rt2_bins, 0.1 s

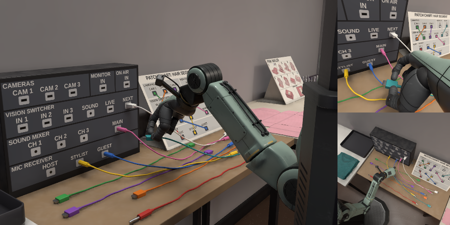R 371 443 901, -11 46 -88, 97 25 1, 5, tips 22 40 128, 30 73 131, 8 54 76, -13 52 68. Base. Camera -597 243 1205, 96 15 -22, 16 -99 0

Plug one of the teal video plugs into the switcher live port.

0 133 135 133 127 127 113 255 128 128 128 128 128 128 128 128 128 128 128 128 128 128 128
